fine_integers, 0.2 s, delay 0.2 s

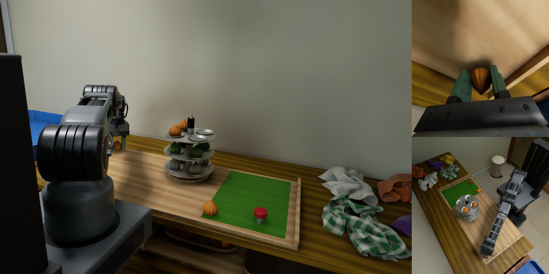R 616 320 40, 0 -1 -100, -71 70 -1, 36. Base. Camera -344 -404 466, 91 30 -30, 33 -94 7
61632,32043,3998,12080,-28998,171,3623,0,0,0

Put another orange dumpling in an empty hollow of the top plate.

59794,27096,9275,10670,-29504,61,3549,-5,0,-2
